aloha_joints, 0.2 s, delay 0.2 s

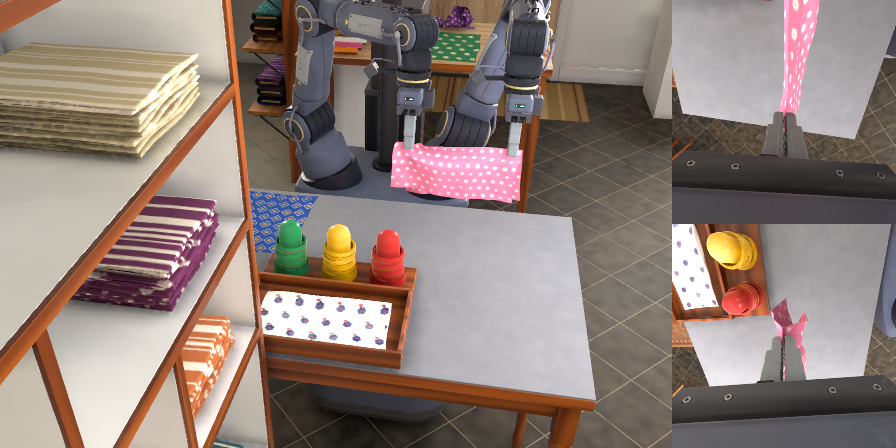R joints -59 36 -10 65 -13 90 139, 395 100 274, 14 0 -99, -99 0 -14, 2. L joints 11 -1 13 87 -20 87 -89, 395 311 275, 14 0 -99, -99 -1 -14, 2. Torso joints 399. Base. Camera 1716 233 940, -82 -18 -55, -21 98 -2
[0.184, -0.025, 0.232, 1.515, -0.345, 1.523, -1.547, 0.02, -1.021, 0.622, -0.172, 1.129, -0.235, 1.578, 2.433, 0.02, 0.399, 0.000, 0.000, 0.000]

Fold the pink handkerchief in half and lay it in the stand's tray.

[0.104, 0.063, 0.302, 1.471, -0.393, 1.502, -1.395, 0.00, -0.952, 0.565, -0.199, 1.166, -0.268, 1.541, 2.341, 0.00, 0.399, 0.000, 0.000, 0.000]
